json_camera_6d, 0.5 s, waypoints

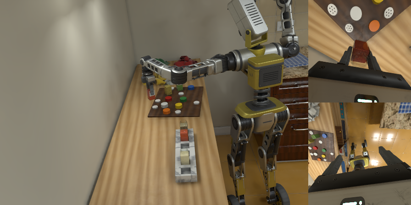R 613 -606 2039, 12 88 45, 97 -20 12, 110. L -22 -68 1941, 12 89 45, 39 37 -84, 43. Base. Camera 974, -13 -88 -45
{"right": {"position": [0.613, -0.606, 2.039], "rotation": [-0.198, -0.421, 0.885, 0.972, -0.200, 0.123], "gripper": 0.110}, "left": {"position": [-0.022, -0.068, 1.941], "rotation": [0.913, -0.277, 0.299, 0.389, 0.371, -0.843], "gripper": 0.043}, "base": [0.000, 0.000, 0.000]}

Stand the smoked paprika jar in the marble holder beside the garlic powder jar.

{"right": {"position": [0.612, -0.605, 2.039], "rotation": [-0.198, -0.421, 0.885, 0.972, -0.200, 0.123], "gripper": 0.110}, "left": {"position": [-0.023, -0.067, 1.939], "rotation": [0.913, -0.278, 0.299, 0.389, 0.372, -0.843], "gripper": 0.033}, "base": [0.000, 0.000, 0.208]}
